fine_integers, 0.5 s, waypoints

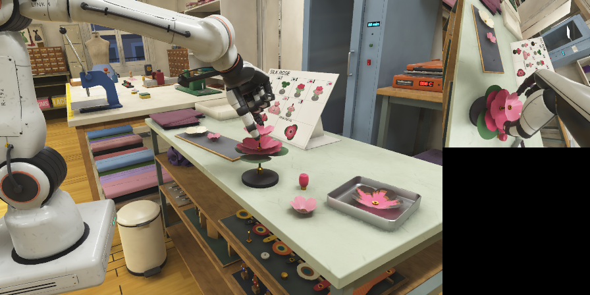R 625 73 167, 35 -15 -92, 45 89 3, 53, tips 22 17 177, 22 118 178, 9 64 89, -14 61 80, -31 59 72. Base. Camera 364 -680 398, 19 92 -34, 97 -22 -6
62513,7295,16677,6486,26777,-835,5340,2156,1656,17674,2171,11842,17783,913,6410,8908,-1419,6128,7959,-3102,5932,7242,0,0,0

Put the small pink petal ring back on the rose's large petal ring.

62518,7276,15456,6495,26778,-820,3796,2356,3156,17574,2171,10442,17783,918,6333,8980,-1440,6172,7924,-3028,5887,7279,5,-6,-1
